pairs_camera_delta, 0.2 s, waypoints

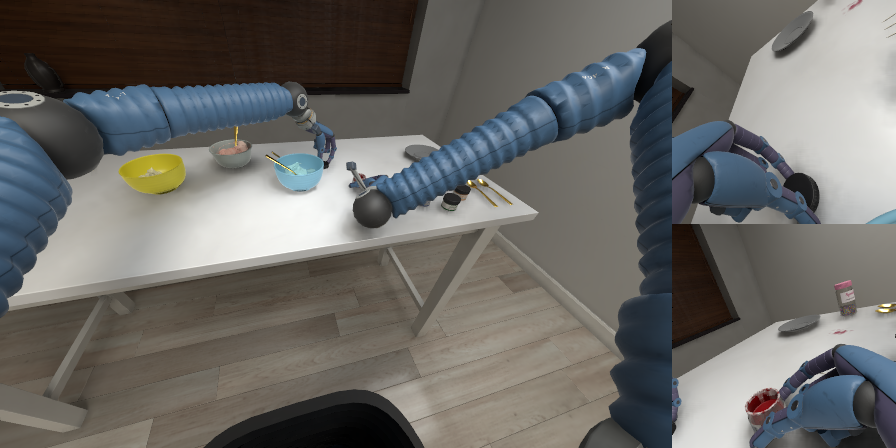R 75 -129 711, -42 -21 88, 87 -37 32, 22, tips 16 17 145, 15 69 143, 7 38 66, -9 36 57. L -48 -222 811, -4 76 65, -71 43 -55, 26, tips 15 -11 144, 15 -69 142, 6 -36 72, -9 -33 60. Camera 379, 4 -76 -65

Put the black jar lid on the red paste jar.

R: position x=+0 y=+1 z=+1 rotation rx=-0.3 ry=+0.2 rz=+0.2 grip=-16 thumb thumb_x=+1 thumb_y=+31 thumb_z=-1 index index_x=+3 index_y=-33 index_z=-13 middle middle_x=+0 middle_y=-1 middle_z=-2 ring ring_x=+0 ring_y=-1 ring_z=+0 | L: position x=+15 y=-28 z=-42 rotation rx=+0.3 ry=+0.2 rz=-0.2 grip=-15 thumb thumb_x=+0 thumb_y=-13 thumb_z=+1 index index_x=+1 index_y=+11 index_z=-3 middle middle_x=+0 middle_y=+0 middle_z=-5 ring ring_x=-1 ring_y=-2 ring_z=-3
